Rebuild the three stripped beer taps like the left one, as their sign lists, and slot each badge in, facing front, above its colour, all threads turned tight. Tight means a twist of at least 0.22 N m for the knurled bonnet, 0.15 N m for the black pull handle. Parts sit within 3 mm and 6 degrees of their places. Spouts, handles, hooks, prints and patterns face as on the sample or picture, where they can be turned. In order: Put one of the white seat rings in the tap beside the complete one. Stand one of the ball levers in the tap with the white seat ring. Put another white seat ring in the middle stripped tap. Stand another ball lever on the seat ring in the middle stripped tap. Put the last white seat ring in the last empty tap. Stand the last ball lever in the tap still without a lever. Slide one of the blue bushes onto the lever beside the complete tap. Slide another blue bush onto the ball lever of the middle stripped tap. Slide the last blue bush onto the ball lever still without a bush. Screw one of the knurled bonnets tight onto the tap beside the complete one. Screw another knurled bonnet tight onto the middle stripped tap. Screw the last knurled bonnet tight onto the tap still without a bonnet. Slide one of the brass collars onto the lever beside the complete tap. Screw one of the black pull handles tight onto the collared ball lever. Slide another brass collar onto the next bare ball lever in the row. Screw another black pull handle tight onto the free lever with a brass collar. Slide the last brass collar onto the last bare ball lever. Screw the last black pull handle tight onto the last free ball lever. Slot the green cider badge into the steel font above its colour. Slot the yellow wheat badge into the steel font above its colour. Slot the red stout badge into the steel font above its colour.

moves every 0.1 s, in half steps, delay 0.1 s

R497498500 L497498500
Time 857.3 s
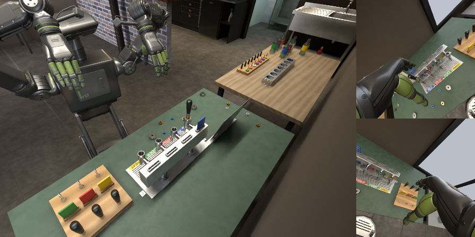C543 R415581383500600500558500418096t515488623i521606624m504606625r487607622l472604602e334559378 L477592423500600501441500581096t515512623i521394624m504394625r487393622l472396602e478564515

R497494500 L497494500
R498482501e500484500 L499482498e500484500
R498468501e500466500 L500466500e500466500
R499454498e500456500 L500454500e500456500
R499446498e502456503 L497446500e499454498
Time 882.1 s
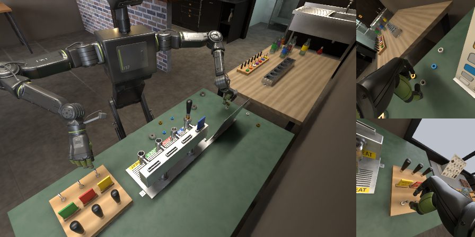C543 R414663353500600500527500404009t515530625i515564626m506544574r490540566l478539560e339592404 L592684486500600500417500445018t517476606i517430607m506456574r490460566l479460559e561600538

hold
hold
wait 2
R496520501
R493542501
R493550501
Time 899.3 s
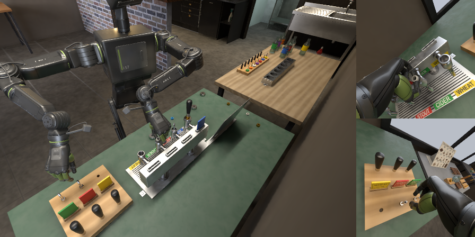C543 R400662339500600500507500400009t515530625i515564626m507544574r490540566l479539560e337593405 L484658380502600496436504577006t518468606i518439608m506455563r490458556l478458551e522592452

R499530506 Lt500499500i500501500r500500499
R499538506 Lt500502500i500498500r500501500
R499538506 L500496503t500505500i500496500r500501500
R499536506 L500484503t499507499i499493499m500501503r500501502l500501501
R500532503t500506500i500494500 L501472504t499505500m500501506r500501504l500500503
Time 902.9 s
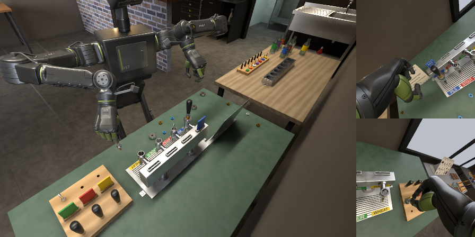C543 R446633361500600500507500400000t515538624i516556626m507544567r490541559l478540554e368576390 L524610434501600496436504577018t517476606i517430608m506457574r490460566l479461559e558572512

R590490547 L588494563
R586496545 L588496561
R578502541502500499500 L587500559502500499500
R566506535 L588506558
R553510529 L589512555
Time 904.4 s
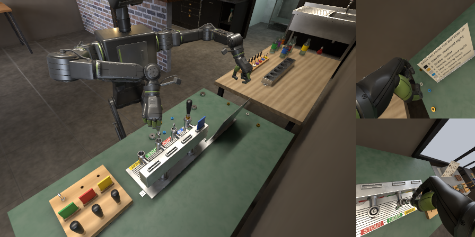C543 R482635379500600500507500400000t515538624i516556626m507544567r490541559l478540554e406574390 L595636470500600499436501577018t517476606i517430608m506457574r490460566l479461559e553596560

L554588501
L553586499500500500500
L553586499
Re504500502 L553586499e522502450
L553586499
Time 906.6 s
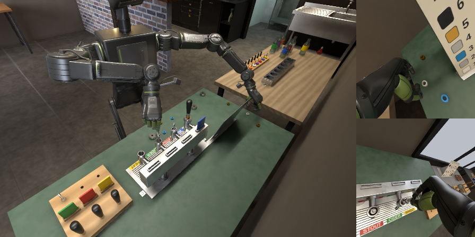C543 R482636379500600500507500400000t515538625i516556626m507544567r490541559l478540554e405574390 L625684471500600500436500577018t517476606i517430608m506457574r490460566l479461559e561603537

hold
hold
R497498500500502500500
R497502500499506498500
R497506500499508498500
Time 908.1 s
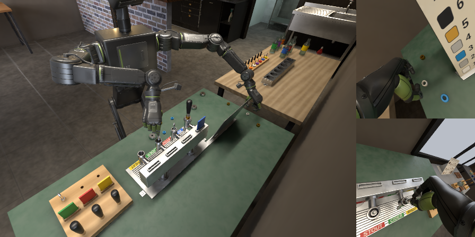C543 R482642379500600500503500400000t515538625i516556626m507544567r490541559l478540554e407577389 L625684471500600500436500577018t517476606i517430608m506457574r490460566l479461559e561603537

R496508501
R496508501499500498500
R497508500
R497510500
R498510501
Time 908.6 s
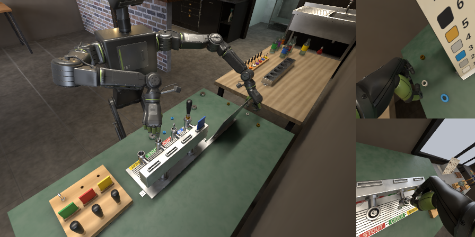C543 R482645378501600499503499400000t515538625i516556626m507544567r490541559l478540554e407578389 L625684471500600500436500577018t517476606i517430608m506457574r490460566l479461559e561603537

R497508502
R496508501
R496506501
hold
hold
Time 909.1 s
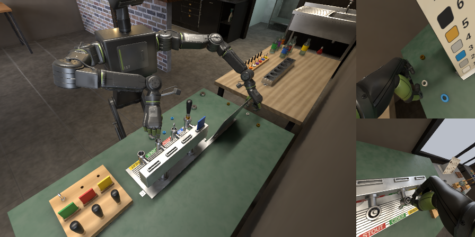C543 R482648378501600499503499400000t515538625i516556626m507544567r490541559l478540554e408580389 L625685471500600500436500577018t517476606i517430608m506457574r490460566l479461559e561603537

hold
Rt501503499i501497499 L494514502
Rt500501500i500499500 L492530503
Rt500498500i500502500 L492538503
R497494500t500496500i499504500 L494538505
R497480500t500491499i499508499m500500502r500500502l500500501 L495536504
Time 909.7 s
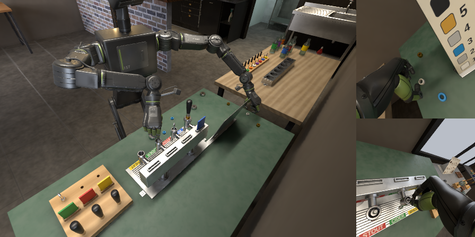C543 R482648378501600499503499400000t515537625i516557626m507544567r490541559l478540554e408580389 L625690472500600500436500577018t517476606i517430608m506457574r490460566l479461559e561606535

R497466500t500493499i499506499m500499503l500499503 L496530501t500495500i500505500
R497458500t500497500m500499504l501498503 L494522499
R497458502m500499504r500500502l501499503 L496514501i501505500
R497466502t500501500r500500502 Li501505500
R497478500m499500502r500500502l500500502 L496500501i500505500
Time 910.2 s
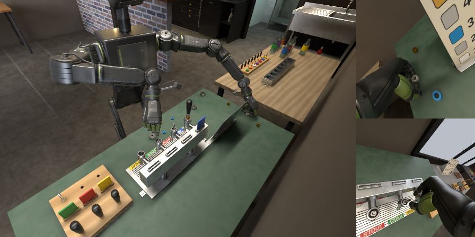C543 R482639378501600499503499400009t515530625i515564625m507543571r490541562l479539557e407576389 L624698472500600500436500577011t517472606i517435608m506457574r490460566l479461559e561610533

R497488500m499501502r500500502 Lt500498500i500505500
Ri500499500r500500502l500500502 Lt501497500i501505500
Lt501500500i500501500
Rr500499501 Lt501498499i501502499m500500499r500499499l500500499
Rr500499501 Lt501495497i501504497m500500497r500500497l500500497
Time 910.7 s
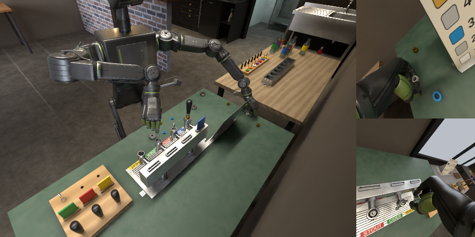C543 R482637378501600499503499400008t515530624i515564625m506543574r490541565l479539560e406574390 L624698472500600500436500577007t517470607i518440608m506457574r490460566l479461559e561610532

Ll501500497
Lt500495498i501507498m500500497r500500497
Lm500500497r500500497l501499498
R494500499 L496496501m500500497l500500498
R479504489 L496478501m500500497r500500497l500500498
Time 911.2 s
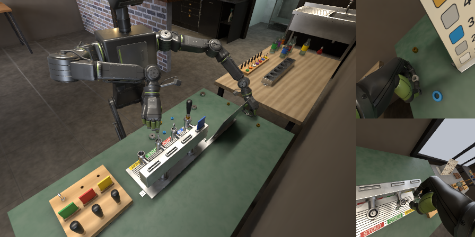C543 R482637378501600499503499400008t515530624i515564625m506544574r490540566l479539560e406574390 L624698472500600500436501577005t518468606i519439608m506457570r490460562l479461556e561610532

R456510476 L497456500i501507497m500500497l500500498e503472508
R430516463 L502426493500502500500i501507496m500500497r500499497l500499498
R413520454 L504404489500504500500
R406522449500498500500 L505394486500508500500m500499498l500499499
R405522447e409514500 L507392487500510500500m500499498r500499499l500499499
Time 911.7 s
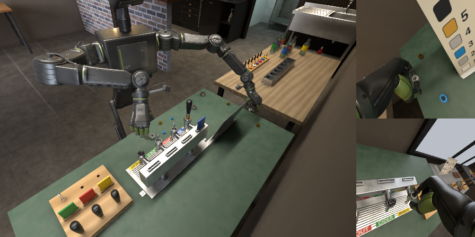C543 R469640371501600499503499400008t515530624i515563625m506544574r490540566l479539560e392577387 L625685470500600500437500578005t518468606i519439608m506456565r490459558l479460552e561603536

R405524447e409512508 L510392484500510500500
R406522449 L510394484500510500500
R405522447500498500500 L508392481500510500500m500499499r499499499l500499499
R404522446 L504392479500508500500e504466476
R404524446 L493394472500508500500
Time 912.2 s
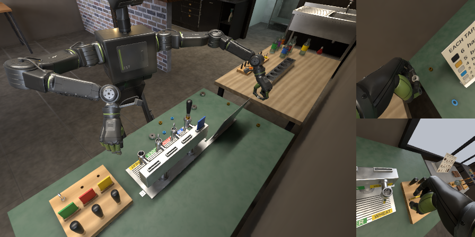C543 R443647357501600500504500400008t515530624i515563625m506544574r490540566l479539560e366582390 L629656466500600500445500583006t518468606i518439608m506455563r490458557l478459551e561596537

R405524447 L484396464500510500500
R405524447 L469408458500512500500
R405524447500498500500 L455418449500512500500
R405524447 L440434443502510499500
R405522447 L428450440502510499500
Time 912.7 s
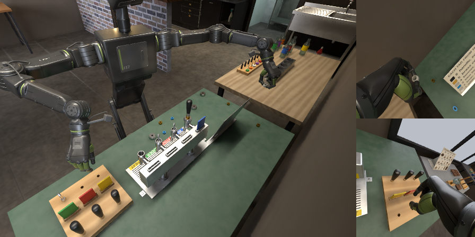C543 R417654342500600500505500400008t515530624i515563625m506544574r490540566l479539560e347589398 L623630455500600500453500588006t518468606i518439608m506455562r490458556l478458551e562588531

R406522449 L419466439500510500500e499480488
R413522451498500501500 L415478437500510500500e497478487
R427518458 L413488438500510500500
R443512469 L412496439498508501500
R461508480500498500500 L412498439498508501500
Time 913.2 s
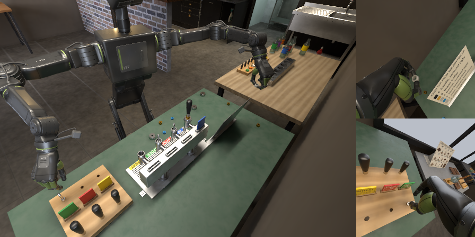C543 R393661329500600501506501400008t515530624i515563625m506544574r490540566l479539560e338593404 L602622438501600501462500592006t518468606i518439608m506455562r490458556l478458551e561583528

R475504487 L413498441500508500500
R488500494 L412498442500508500500
L410498441498508501500e497484457
R500496503 L413498441498508501500e493476452
Re505494496 L412498442500508500500
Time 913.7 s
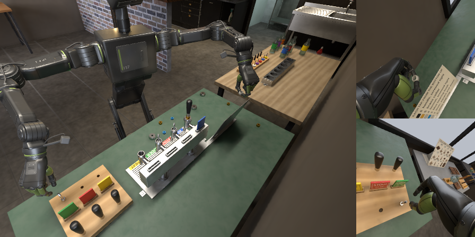C543 R387663325500600501507501400008t515530624i515563625m506544574r490540566l479539560e336594405 L577622421500600500469500595006t518468606i518439608m506455562r490458556l478458551e561580519

L409500442500508500500
L412502442500508500500
L411506445500508500500
L410506446498508501500
L408510448498510501500t499496498r500499499e477490434
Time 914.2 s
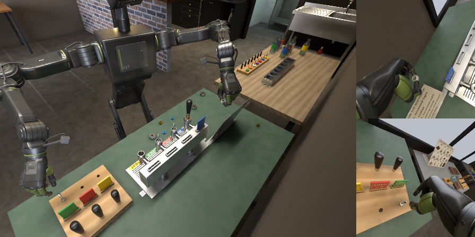C543 R387663325500600501507501400008t515530624i515563625m506544574r490540566l479539560e336593405 L553623404501600501476500597006t518468606i518439608m506455562r490458556l478458551e558576503

L409512449498510501500e473490433
L409514452500508500500e470494432
L407518453500508500500e467498432
L409520455498508501500e463502430
L409522455498508501500e460504432
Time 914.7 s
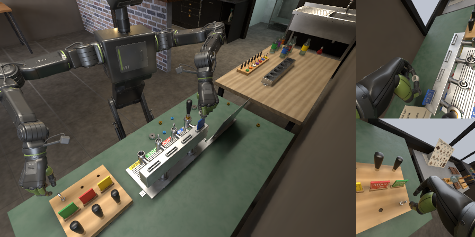C543 R387663325500600501507501400008t515530624i515563625m506544574r490540566l479539560e336594406 L527627389500600501484499599006t517468606i518439608m506455562r490457556l478458551e550574485

L410526459498508501500e457506435
L408528460500508500500
L406530462500508500500
L408530463498508501500
L408530463498508501500
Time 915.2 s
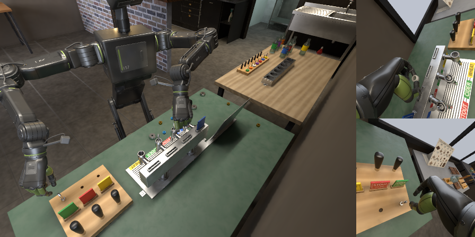C543 R387663325500600501507501400008t515530624i515563625m506544574r490540566l479539560e336593405 L499636376500600501493499600006t517468606i518439608m506455562r490457556l478458551e535577464

L410532463498508501500e434520442
L416532467500510500500
L423530469499510498500
L435530475497508500500
L446528479498504501500e457544471
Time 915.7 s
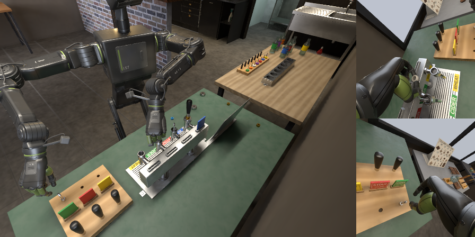C543 R386663325500600501507501400008t515530624i515563625m506544574r490540566l479539560e336594406 L478644366500600501501499600006t517468606i518439608m506455562r490457556l478458551e521582453

L460526485498502501500e465550474
L471524489e474550483
L483520495e480536488
L492514499500502500500e487526493
L497506502
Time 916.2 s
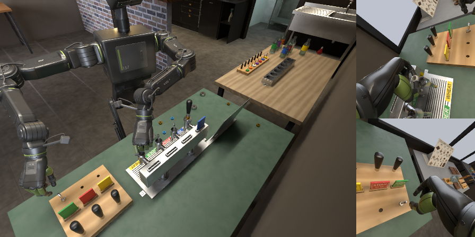C543 R387663325500600501507501400008t515530624i515563625m506544574r490540566l479539560e336594405 L467652362500600500503500600006t517468606i518439608m506455562r490457556l478458551e513593448

L500498503
hold
hold
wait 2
R502496503 L504498505
R504496505 L505498506
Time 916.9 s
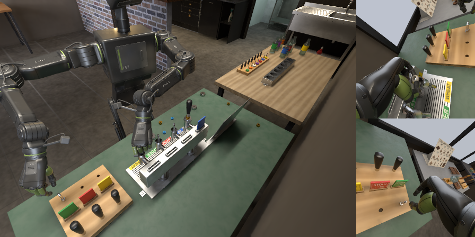C543 R387663325500600501507501400008t515530624i515563625m506544574r490540566l479539560e336593405 L467653361500600500504500600006t517468606i518439608m506455562r490457556l478458551e513595448

R504496505
hold
Li501508495
hold
hold
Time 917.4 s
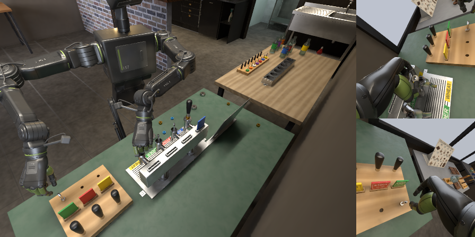C543 R387663325500600501507501400008t515530624i515563625m506544574r490540566l479539560e337593405 L467653362500600500504500600006t517468606i518439608m506455562r490457556l478458551e513595448

hold
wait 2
L502506503493500501500
Re502500499 L502516503488500501500e511524504
Re505500496 L504518505490500500500e508530504
L502514503e501528502
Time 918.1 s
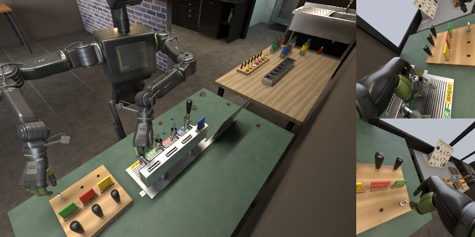C543 R387663325500600501507501400008t515530624i515563625m506544574r490540566l479539560e337593405 L467656362500600495504505600006t517468606i518439608m506455562r490457556l478458551e516598449

L502512503e497524500
L501514504e498522501
Re502502499
hold
Lt500497499
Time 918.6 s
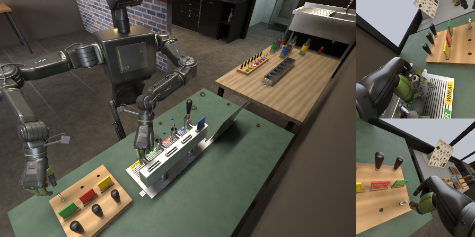C543 R387662325500600501507501400008t515530624i515563625m506544574r490540566l479539560e336594406 L467658362500600494504506600006t517468606i518439608m506455562r490457556l478458551e516602449

hold
R501500504 Lt499498499i501506497
R499512506 L500498503t500499499i501502499e494514499
R498528507 Lt500501499i500499500e496520501
R499536506 Lt500503500i500497500
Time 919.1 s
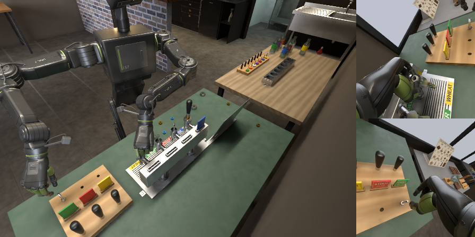C543 R387665326500600501507501400008t515530624i515563625m506544574r490540566l479539560e337593405 L467659362500600494504506600007t517469607i518439608m506455562r490457556l478458551e516603449

R499540506 L502496503t500505500i499495500e497510500
R498534504 L502482503t500507501i499493499m500501505r500502504l500502504
R498530504t500505500i500496500 L501470504t500504500i499495500m500501506r500501503l500501503
R501520504 L500464503t500501500m500500506r500502506l501502505
R501514504t500505500i500496500 L500468503m500500506r500501504l501501503
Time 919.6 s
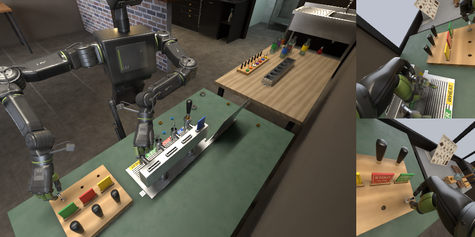C543 R386675326500600501507501400005t515533624i515562625m506544574r490540566l479539560e338595404 L467655362500600494504506600017t517476607i517431608m506456567r490459559l478459553e516604450

Rt500505500i500496500 L500474503m500501505
Rt500505500i500496500 L501482504m500501504r500500502l500500502
Rt500505500i500496500 L501490504r500500502
Rt500501499i500499499 Lr500500502l500500502
Rt501505498i501494498m500500499r500500499l500500498 Li500501500r500500502
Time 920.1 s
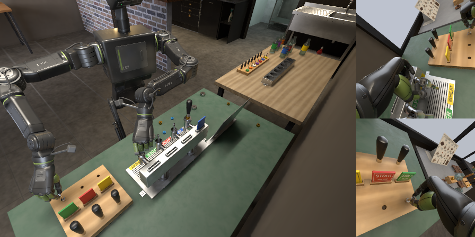C543 R386676326500600501507501400000t515538625i516558626m506544574r490540566l479539560e339596403 L467650362500600494504506600016t517475607i517431608m506456574r490460564l478461558e517601450

R501498502t501506498m500500497r500500497l501500497 Lr500500502l501500502
hold
Rm500500497r500500497l501501497
Rm500500497r500500497
Rm500500497l500501498
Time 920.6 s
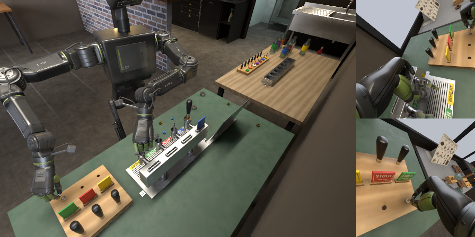C543 R386676326500600501507501400000t515538624i516557625m506544571r490540562l479539556e339596403 L467650362500600494504506600016t517475607i517432608m506456574r490460566l479461560e517601450

hold
Rm500500497r500501498l500501498
R501494504 L504496505t500501500i500498500
R501478504 L517486515
R502460503 L533472530
R508452507 L553458545498498501500
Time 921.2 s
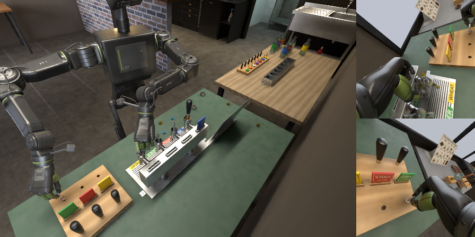C543 R386674326500600501507501400000t515538624i516557625m506544566r490541559l479541553e338596404 L470649363500600494504506600017t517476607i517430608m506456574r490460566l479461560e518601450

R516450510 L566450555500498500500e566474539
R536448520 L572446560e565468548
R560446532 L574444562e565470553
R576448539 L574444562e561472559
R585450540e531476475 L575444563503498500500
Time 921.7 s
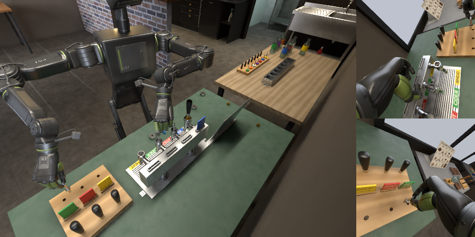C543 R396661331500600500507500400000t515538624i516557625m506544566r490541559l479541553e338593404 L488635378500600494503506600018t517476607i517430608m506456574r490460566l479461560e537594463

R587456543e537472473 L575446563
R589456542e543474471 L574444562
R587460543e551476471 L576452565
R589458545e558470470 L576450565
R589458545 L579456565502498499500
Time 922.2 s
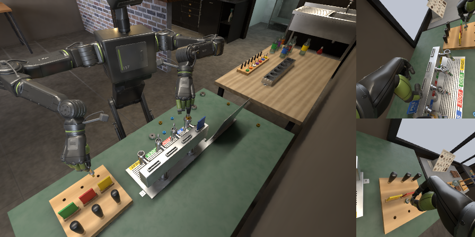C543 R421649341500600500507500400000t515538624i516557625m506544566r490541559l479541553e348587397 L508621395500600495502505600018t517476607i517430608m506456574r490460566l479461560e551587482

R587458543 L579460565
R589460542 L580466567
R587462543 L581470568
R583466541 L581474568503498500500
R578470538 L583478570
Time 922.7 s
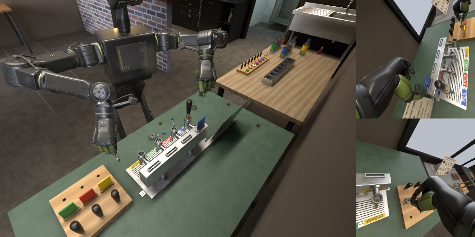C543 R448638353500600500507500400000t515538624i516557625m506544566r490541559l479541553e370578390 L533612414500600496500504600018t517476607i517430608m506456574r490460566l479461560e561587508

R567476534e568476493 L583484570e509504577
R556482530 L583488570
R547488524 L581492568502498499500
R538496519 L583496570
R521504511 L581498568
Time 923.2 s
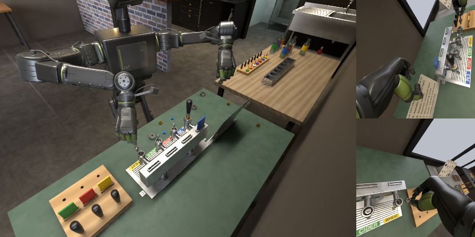C543 R462634360500600500507500400000t515538624i516557625m506544566r490541559l479541553e383574388 L554609431500600497499503600018t517476607i517430608m506456574r490460566l479461560e562589525

R509508505 L581496568
R501506502 L579498568
L579498568502498499500
R496498501 L580498570
L581500568
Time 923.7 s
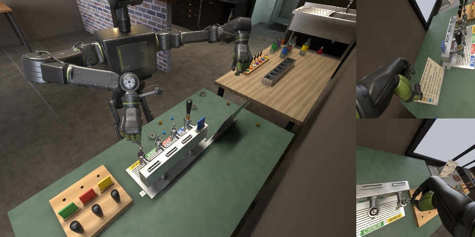C543 R465636361500600500507500400000t515538624i516557625m506544566r490541559l479541553e387574388 L577609450500600497498503600018t517476607i517430608m506456574r490460566l479461560e560592540

L580510567501498502500
L577520566
L572536563502498499500
L566550555
L557570547502498499500
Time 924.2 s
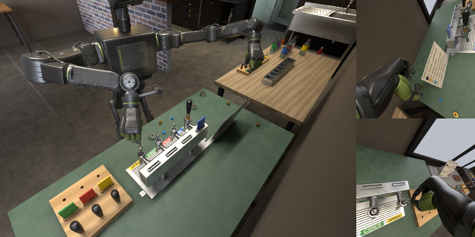C543 R465636361500600500507500400000t515538624i516557625m506544566r490541559l479541553e387574388 L599616468499600498497502600018t517476607i517430608m506456574r490460566l479461560e558594547

L544582537502498499500
L532594528
L519600518502498499500
L509604508
L502604503
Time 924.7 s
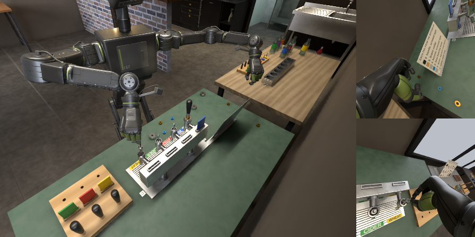C543 R465636361500600500507500400000t515538624i516557625m506544566r490541559l479541553e387574388 L610644476500600499495501600018t517476607i517430608m506456574r490460566l479461560e557598551

L498604501500498500500e503510495
L497604500e504512489
L497602500500498497500e508518481
L497594500e507522479
L497578500e507520477
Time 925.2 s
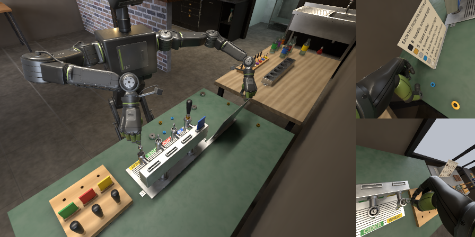C543 R465636361500600500507500400000t515538624i516557625m506544566r490541559l479541553e387574388 L610671476500600500494500600018t517476607i517430608m506456574r490460566l479461560e558602549

L497564500500498500500
L497542500
L494526499
L497510500
hold
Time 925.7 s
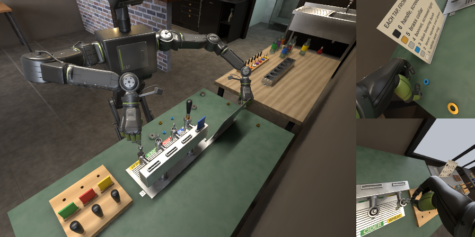C543 R465636361500600500507500400000t515538624i516557625m506544566r490541559l479541553e387574388 L610684476500600500493500600018t517476607i517430608m506456574r490460566l479461560e559606545

hold
hold
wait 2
R494498499 L494496499
L493496498
hold
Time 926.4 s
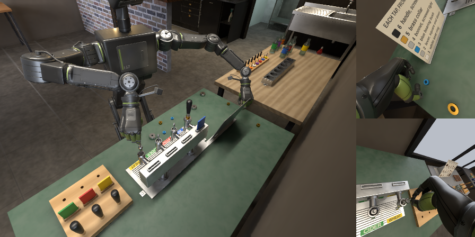C543 R465636361500600500507500400000t515538624i516557625m506544566r490541559l479541553e386574388 L610685476500600500493500600018t517476607i517430608m506456574r490460566l479461560e559606545

hold
hold
hold
hold
R496500501499496498500
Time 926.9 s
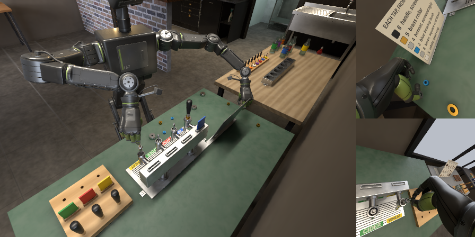C543 R464636361500600500507500400000t515538624i516557625m506544566r490541559l479541553e386574388 L609684476500600500493500600018t517476607i517430608m506456574r490460566l479461560e559606545

R494504502496490495500
R494506502496490495500
R496508501
R496510501500498500500
R497510500
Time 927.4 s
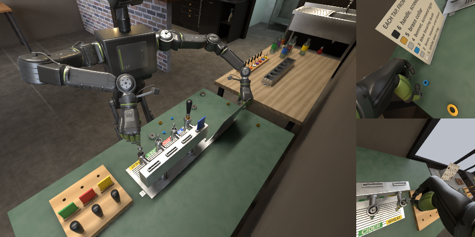C543 R464637361502600498512498401000t515538624i516557625m506544566r490541559l479541553e384576388 L609684476500600500493500600018t517476607i517430608m506456574r490460566l479461560e559606545

R497508500
R498508501
R497510502
R496510501
R496508501
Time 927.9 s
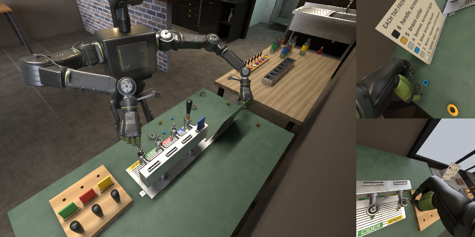C543 R464641361502600498513498401000t515538624i516557625m506544566r490541559l479541553e384577387 L609685476500600500493500600018t517476607i517430608m506456574r490460566l479461560e559606545

R497508500
R498508501
R498510501
R496510501
R496508501
